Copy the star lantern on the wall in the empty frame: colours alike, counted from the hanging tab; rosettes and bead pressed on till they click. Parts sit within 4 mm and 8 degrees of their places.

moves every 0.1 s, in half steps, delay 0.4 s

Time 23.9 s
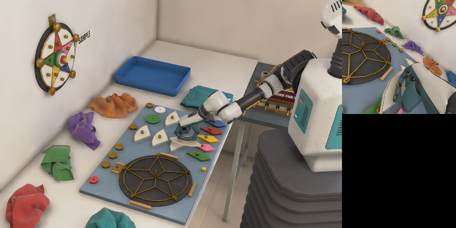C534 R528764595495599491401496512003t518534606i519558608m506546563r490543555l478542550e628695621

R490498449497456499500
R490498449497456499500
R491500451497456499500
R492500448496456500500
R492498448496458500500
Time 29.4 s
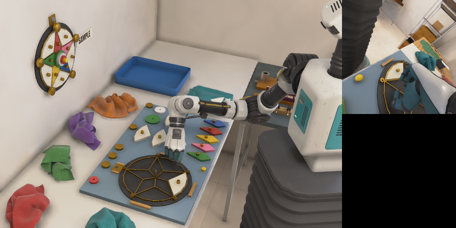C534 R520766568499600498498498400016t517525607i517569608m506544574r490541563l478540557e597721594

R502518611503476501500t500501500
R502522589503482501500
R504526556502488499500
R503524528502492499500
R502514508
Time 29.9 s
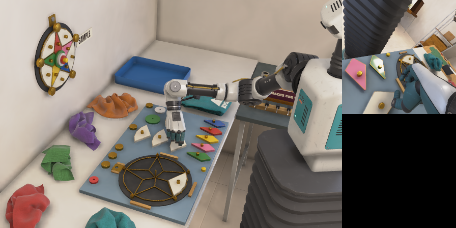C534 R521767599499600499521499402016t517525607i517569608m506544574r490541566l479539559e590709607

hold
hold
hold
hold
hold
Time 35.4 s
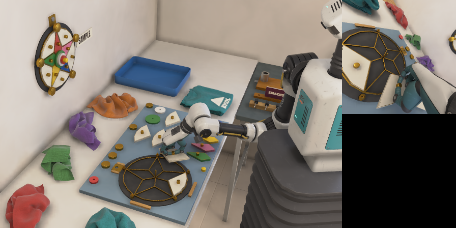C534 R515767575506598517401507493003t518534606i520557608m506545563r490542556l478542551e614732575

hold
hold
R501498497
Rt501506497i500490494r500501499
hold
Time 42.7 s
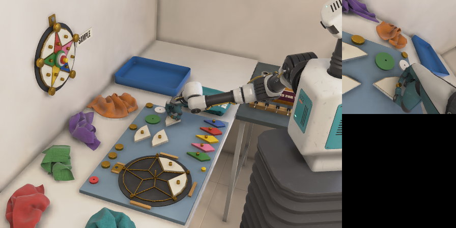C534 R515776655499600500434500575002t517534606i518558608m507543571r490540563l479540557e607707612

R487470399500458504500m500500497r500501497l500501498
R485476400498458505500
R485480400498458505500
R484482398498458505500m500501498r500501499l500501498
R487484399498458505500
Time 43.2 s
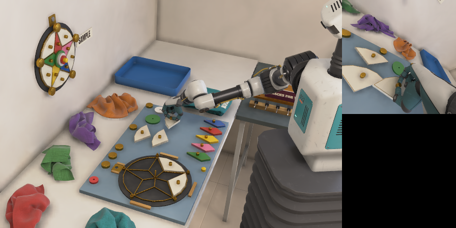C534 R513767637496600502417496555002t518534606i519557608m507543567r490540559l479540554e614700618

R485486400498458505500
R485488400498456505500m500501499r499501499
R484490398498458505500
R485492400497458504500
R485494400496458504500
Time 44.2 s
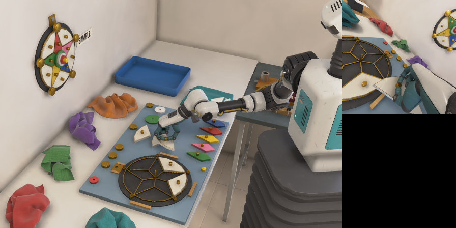C534 R506762589489599494401488489003t518534606i519557608m507545563r490542556l478542551e616713607

R485502400495458503500
R485502400495458503500
R485506400495458503500
R483508401495458503500
R483510401495456503500
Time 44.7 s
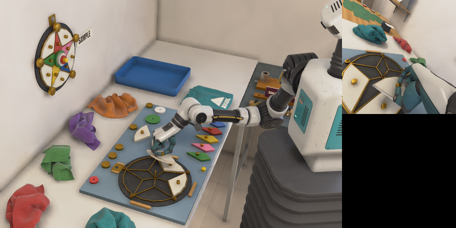C534 R503762565489598487412484456003t518534606i519557608m507545563r490542556l478542551e609724592

R484514403495458503500
R487518412496464502500
R490522427496470500500
R494522452497480499500
R497520472498488501500
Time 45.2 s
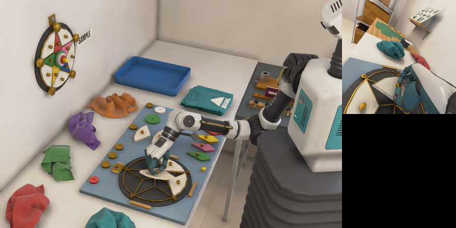C534 R499765541493598479433480429003t518534606i519557608m507545563r490542556l478542551e598730573

R501512488
hold
R501496497500500500500
hold
hold
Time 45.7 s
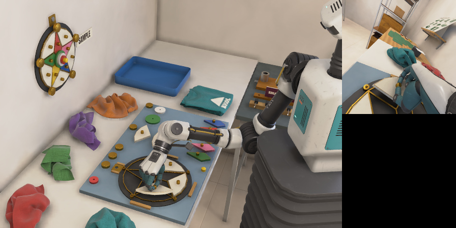C534 R498770528497597476448478418003t518534606i519558608m507545563r490542556l478542551e589730560

R500510500499504498500
R497520499498508496500
R500524500
R501514502
R502508508504500500500
R502502513509500500500t502507497i501491494r500501500
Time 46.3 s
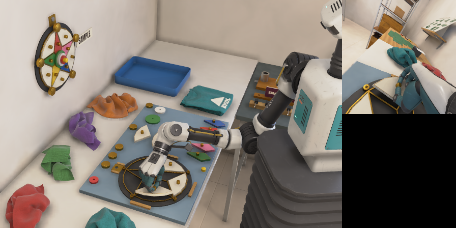C534 R497772527497597476447478418003t518534606i519558608m507545563r490542556l478542551e588730560

R502502508518500500500
R502504499525500501500
R501506493527500500500
R500506491524500499500
R501502493515500499500
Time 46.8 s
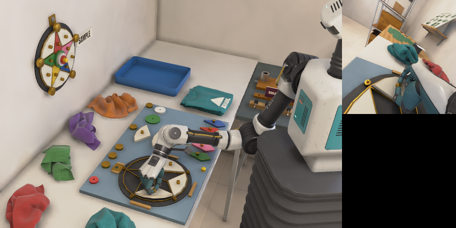C534 R497775529498598478445481419003t518534606i519558608m507545563r490543556l478542551e588730560

hold
hold
hold
Rt501504498i501495497
Rt499500500i500499500
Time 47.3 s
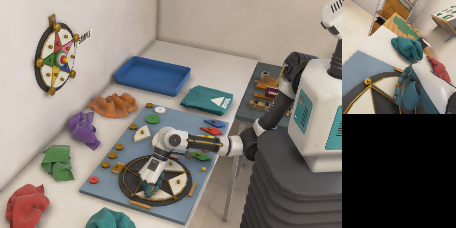C534 R497777529498600496445496417003t518534606i519557608m507545563r490543556l478542551e588731551

R501494497t500497500i500502500
R501492497t500495501i499504500
R502482499t500491500i499511499m500499503r500499502l500499501
R503474501500502500500t500493501m500499506r500500504l501497503
R503460519500506500500t499497500i499505500r500499504l501498505
R504450538500514500500m500500506r500497504
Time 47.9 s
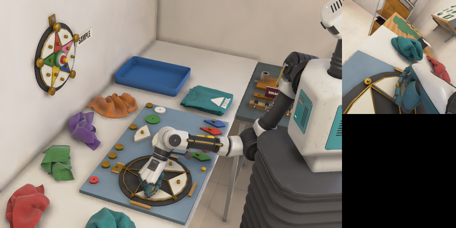C534 R497777529498600496445496417004t518533607i519558609m507545563r490543556l478542551e588731551

R505450576502524499500t500501499m500500505r500498504l500500502
R508460604502534499500m500499505r500499505l500500502
R509470623502540499500r500501503
R510480627502542499500r500500502l501500502
R509486628502542499500r500500501
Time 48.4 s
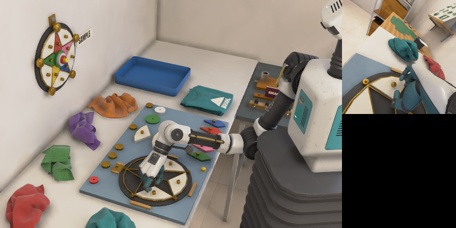C534 R497770532498600496441495419016t517525607i517568608m507544569r490541561l479539555e589731554

R509490628502544499500l500500502
R507494629502544499500
R508498626503542496500l500500501
R507504629503542496500
R507508629502544499500
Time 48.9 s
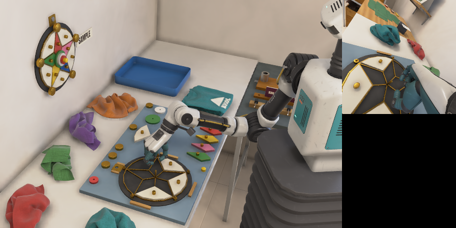C534 R499764561498600498419497442015t518525606i517568608m507543574r490540566l479539558e597728579

R508512626502542499500
R508518622502540499500
R507524606502536499500
R505530585502530499500
R502530553502518499500
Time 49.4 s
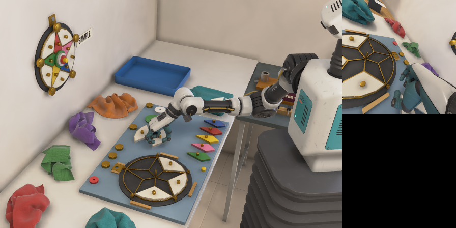C534 R500764593499600499403499474015t518525606i517568608m507543574r490540566l478539559e603717602

R502526526502510499500
R502516508
hold
hold
hold
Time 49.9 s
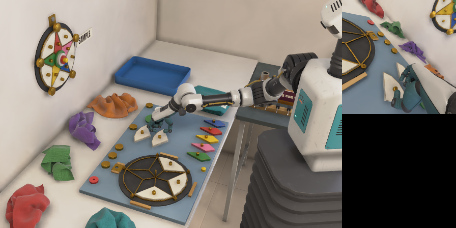C534 R501771616500600499400500501015t518525606i517568608m507543574r490540566l478539559e605711609

R500512496t500505500i501495500
R499526494
R499528494501500502500i501495500
R500518496t500502500i500495500
Ri500495500
R502502499t500502500i500495500
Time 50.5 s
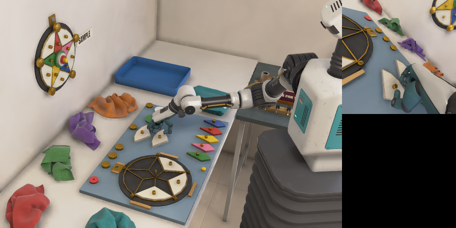C534 R501774618500600500400500503014t518526606i517567608m507543574r490540566l478539559e604712607

Rt500503500i501495500
Rt500504500i500497500
Rt500501499i500498499
Rt501504497i501495497m500500498r500500498l501500498
R501490497t501507496i502492495m500500497r500500497
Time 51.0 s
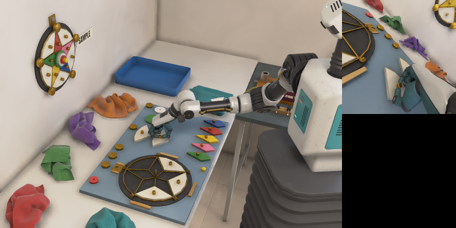C534 R501779617499600500400499503005t518531606i518559608m507543574r490540566l478539559e604715604

R498480492500498500500m500500497r500500497l501500497
R495464480501494502500t500508496i501490495m500500497r500500497
R487454462502490504500i501490495m500500497r500500497l501500497
R479448437503486505500m500500497r500500497
R470450414502480508500m500500497r500500497l500500498
R464460402500476509500m500500497r500501497l500500498
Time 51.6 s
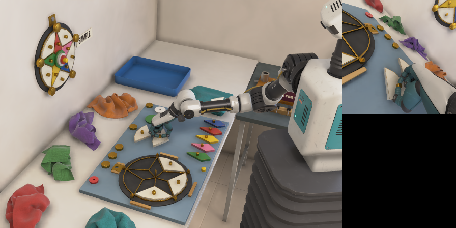C534 R501777617500600500400500502002t518533606i519557608m507543571r490540563l479539557e604714605

R461470396500474509500
R460476395501474511500m500500497r500501498l500501498
R462482394501474511500
R462488394501472511500
R462492394498472510500i502490494m500501499r499501499l500501499
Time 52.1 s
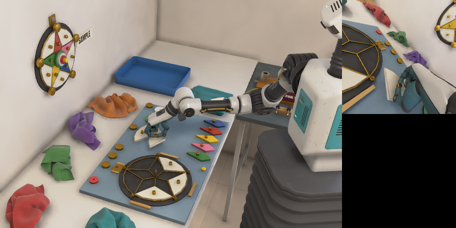C534 R496767602494600501401494489002t518534606i518557609m507543566r490540559l479539553e602717601

R462496394498474510500
R462500394498474510500
R463506396499474512500m500501500r500502499l500501500
R464510397496474511500
R468516411496478509500
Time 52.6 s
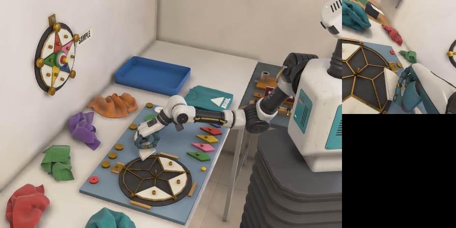C534 R486764577486599500406486467002t518534606i518557609m507544563r490541557l479540551e594726583

R475518428497482508500
R485520452498488505500
R494518474
R499510489499498503500
hold
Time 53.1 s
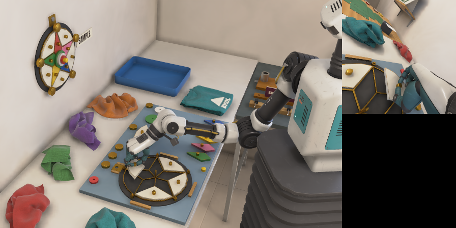C534 R477766552479597494417478449003t518534606i518557609m507545563r490543556l478542551e585729565

hold
hold
hold
R502498499
R502504499
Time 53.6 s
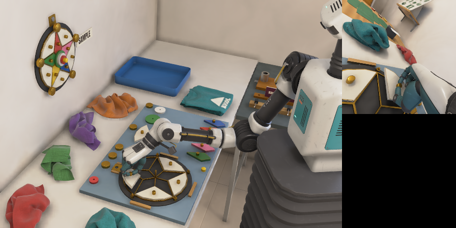C534 R474770545476597492421476444003t518534606i518557609m507545563r490543556l478542551e583728560

R504516500499500498500
R504522500
R504518500
R507510501502500499500
R514504502502500495500
R514502502504500487500
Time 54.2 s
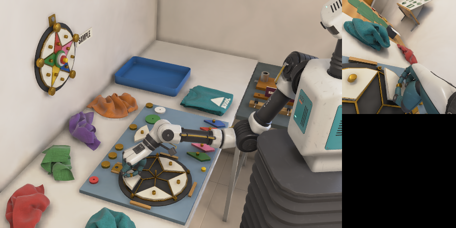C534 R475773545477597491420476445003t518534606i518557609m507545563r490543556l478542551e583728560

R506502499507500479500
R499506498508498476500
R496508497508500476500
R496506497506500481500
hold
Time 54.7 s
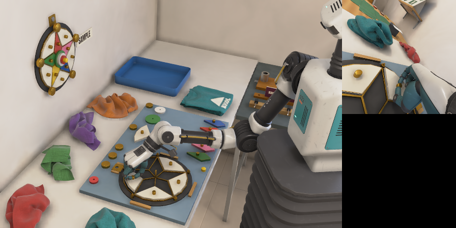C534 R476775546482598493419481444003t518534606i518558609m507545563r490543556l478542551e583728560

Rt500504498i502492495
Rt500503499i502493496
Rt500504498i502492495
Rt500503499i501494497
R504496498t500501499i500498499
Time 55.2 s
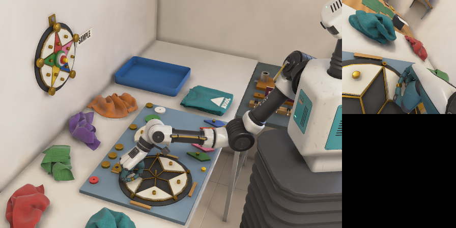C534 R476777546497600497418496443003t518534606i518558609m507545563r490543556l478542551e575725557

Rt500499500i499501500
R502494499t500497500i499503500
R502492499t500494501i500505500
R502482499t499491500i499511499m500499505r500498503l501498504
R501472502t499495500i499508499m500500506r500496505l500499503
R503460519500508500500m500500506r500499505l501498506
R505454545500516500500t500501500m500500506r500500503l500500503
R509458580502528499500r500500502l500500503
R510466609502538499500m499499503r500500502l500500502
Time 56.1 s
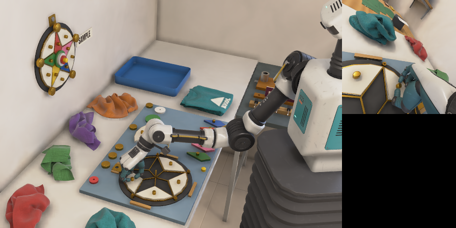C534 R476776546497600497418496443012t518527607i518564608m507545564r490543557l478541552e575725557

R512476626501544497500i500499500r500500502
R512484631501546497500m500500501r500500502
R512490631501546497500r500500502l501500501
R511492629502546499500r500500502
R511498629502544499500
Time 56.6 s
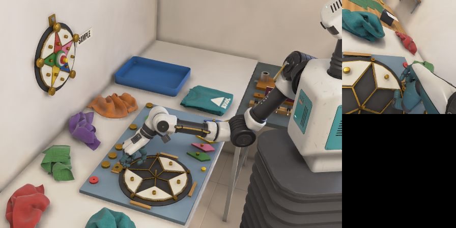C534 R477768560497600499409497458016t517526607i517569608m506544573r490541563l478540558e579725566

R509502630502546499500
R511506629501546497500
R510512627501544497500
R510516609501538497500
R508520588502532499500
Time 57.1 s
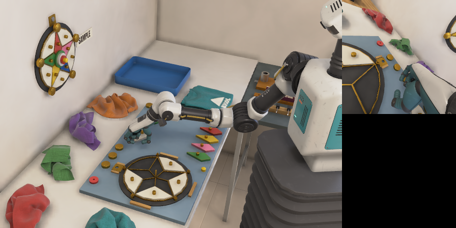C534 R479766592498600499400498495015t517526607i517568608m506544574r490541565l479540559e584722584

R506522555502520499500
R505520531503512501500
R504512512
hold
R502498499
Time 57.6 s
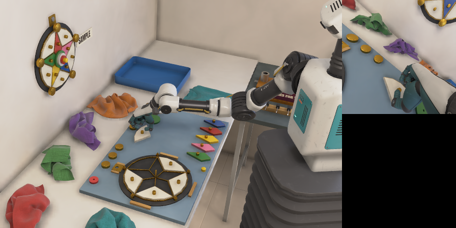C534 R481770620500600499404500528015t517526606i517568608m506544574r490541566l479540559e582716593

hold
hold
R501512497t500505500i500495500
R502526495
R502528495i500495500
R502516495t500502500i500495500
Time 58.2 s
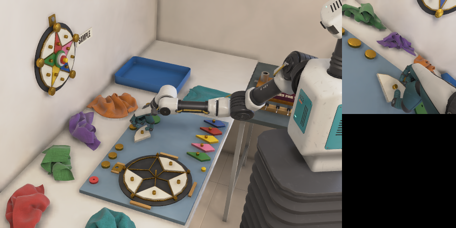C534 R482773625500600500406500533015t517526606i517568608m506544574r490541566l479540559e581716592

R501506497i500495500
R502500499t500502500i500495500
Rt500503500i500495500
R504498498i500497500
Rt501502498i501498498
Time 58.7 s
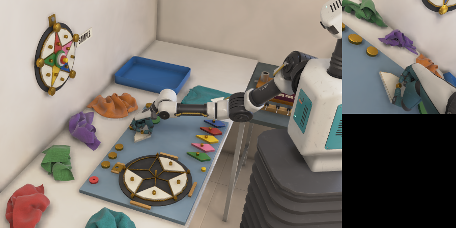C534 R481778624500600500406500533007t517531607i518562608m506544574r490541566l479540559e580717590

R504498498t501505496i501495496m500500497r500500497l500500498
R503490496t501507495i502492495
R504478494t500507497m500500497r500500497l501500497
R503460483501506502500t500507497i501491496m500500497r500500497
R503448467502512504500m500500497l501500498
R506442436505522509500m500500497r500500497l500500498
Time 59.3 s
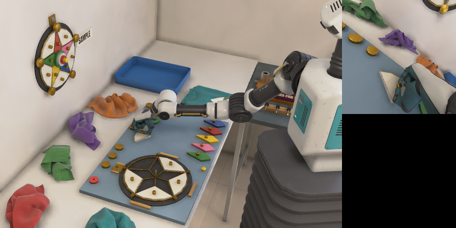C534 R481779624500600500406500533003t518533606i519558607m507544573r490541565l479540559e579717590

R509446412505528511500
R510456396506534512500i502491495m500500497r500501497l500500498
R509468394506536512500
R508482393508538512500m500500497r500501498l500501498
R508492393510538511500
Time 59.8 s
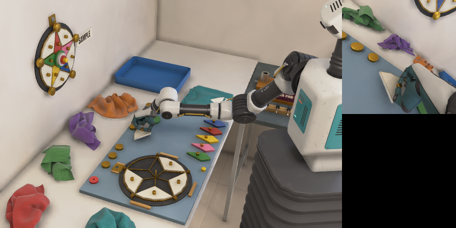C534 R482770619498600502408497540002t518534606i518558608m507544568r490541560l479540555e584719590

R508500391510538511500m500501498r499501498
R508508395510536511500
R507516407511530508500r500501499l500501499
R507524425510524506500
R504524451506516504500
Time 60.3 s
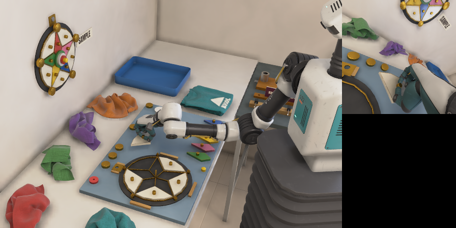C534 R484764594489599510425485565002t518534606i519558608m507544564r490542557l479541552e588729568

R503522474504510503500
R502512490
hold
hold
hold
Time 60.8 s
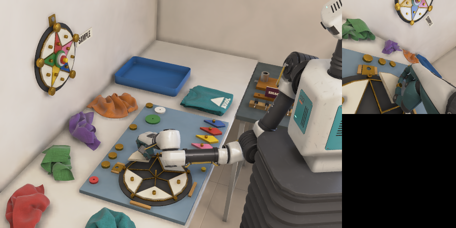C534 R485768574486597520444475579003t518534606i519558608m507545563r490543556l478542551e587730546

R502498499
R502504499498502501500
R501516497497504504500
R502520495497504504500
R502518495
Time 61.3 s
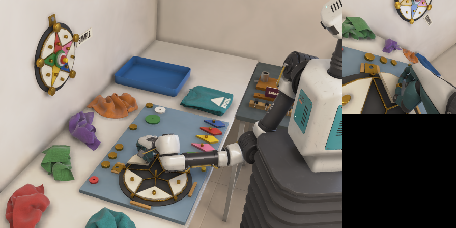C534 R485770573486597521445474580003t518534606i519558608m507545563r490543556l478542551e587730545

R504510491497500499500
R509504487496500496500
R510502488489500492500
R504504496483500488500
R498506501479500486500
